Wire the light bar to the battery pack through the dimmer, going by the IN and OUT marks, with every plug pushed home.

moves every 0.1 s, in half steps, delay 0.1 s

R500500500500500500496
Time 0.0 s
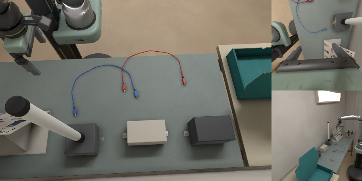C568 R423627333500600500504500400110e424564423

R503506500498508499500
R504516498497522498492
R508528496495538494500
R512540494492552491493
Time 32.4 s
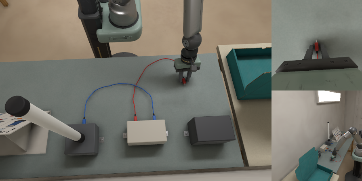C568 R559713351504594466401500488026e537583417

R500500500500500500473
hold
hold
hold
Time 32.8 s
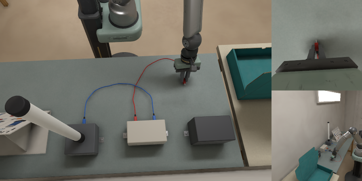C568 R559713351504594466401500488011e537583417

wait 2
R506482495
R512466484500502500500
R520466457500504500500
R525476428500504500500
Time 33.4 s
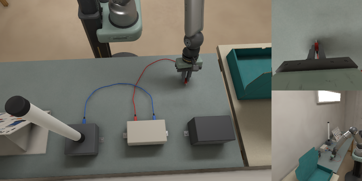C568 R561708348504594466401500489011e536582418

R527486410500504500500
R528490398500506500500
R529492396
R529494401498504499500
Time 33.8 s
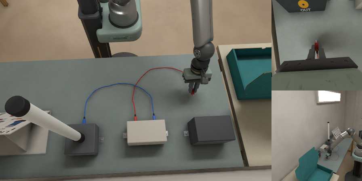C568 R567705327502594466400500493011e539589406

R529496416498504499500
R530498438500504500500
R524500463
R517500481
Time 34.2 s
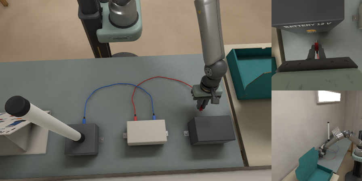C568 R574704311501594466400500496011e543597398

R513500490
R508502496
hold
hold
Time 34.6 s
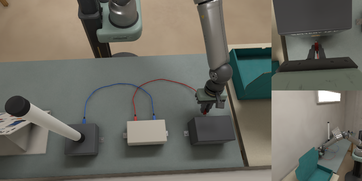C568 R576704309501594466400500496011e544599397

R501498496
R502498491
R500500490
R502500491
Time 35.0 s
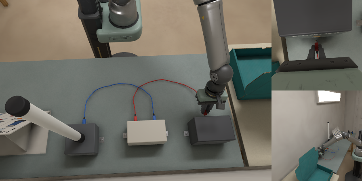C568 R576704307501594466400500496011e544599396

R500500490
R500500487
R500500487
R500500487
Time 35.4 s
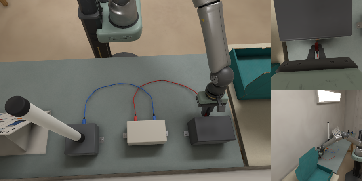C568 R576704305501594466400500496011e544601394

R501498486
R502500481498500499500
R503500480
R503500477
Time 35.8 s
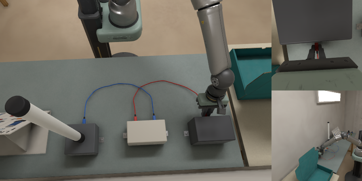C568 R576704303501595467400500496011e544602393

R503500477
hold
hold
R503500490
R501500496
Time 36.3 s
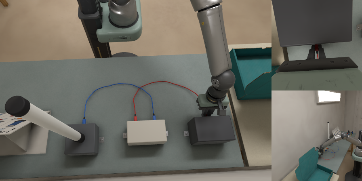C568 R576704303501595468400500496011e544602392

R500500500
R500498503
hold
hold
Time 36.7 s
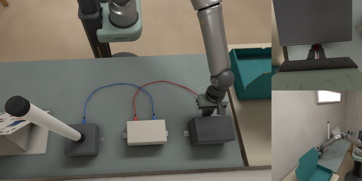C568 R576704303502594466400500496011e544602393

R500500500
hold
hold
hold
R500500500500500500515
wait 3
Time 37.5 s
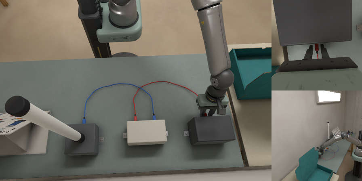C568 R576704303502594466400500496026e544602393

R499492504
R499472514
R496452525500500500511
R486438537
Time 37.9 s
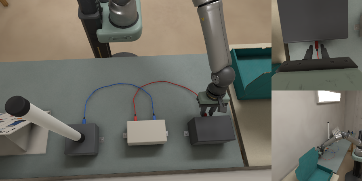C568 R576699306502594466400500496029e542597397

R478430549500500500526
R468424558
R466428560502500501510
R469440550
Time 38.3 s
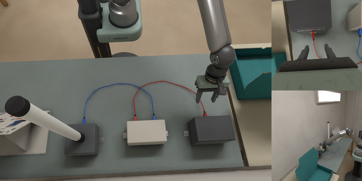C568 R570682318502594466400500496065e534583409

R476458537500500500504
R483474525
R491484515
R497490508
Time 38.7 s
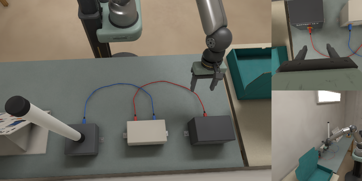C568 R566675324502594465400501496069e528578415

R499494504
hold
hold
hold
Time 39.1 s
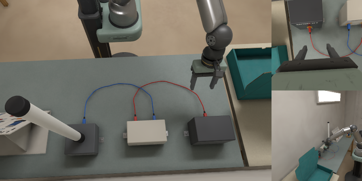C568 R566675324502594466400500496069e528577416

hold
hold
hold
hold
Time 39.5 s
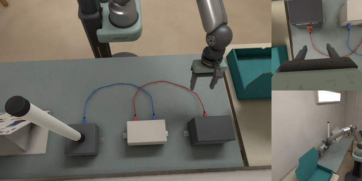C568 R566675324502594466400500496069e528577416

hold
hold
hold
hold
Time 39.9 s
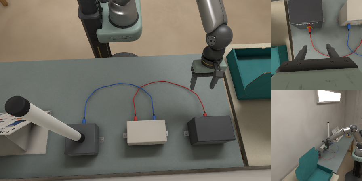C568 R566675324502594466400500496069e528577416

done
